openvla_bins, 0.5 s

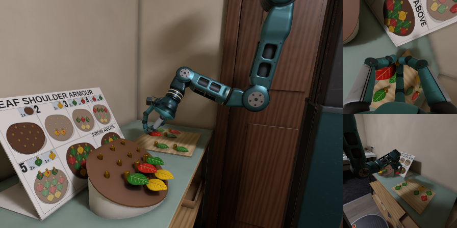R -94 54 806, -64 67 38, -6 -53 85, 7, tips 0 -16 152, 5 3 151, -12 7 152. Base. Camera 356, 5 -97 -22

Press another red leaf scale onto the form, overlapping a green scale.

125 131 34 129 126 132 0 128 126 130 130 130 130 126 130 130 128 128 128
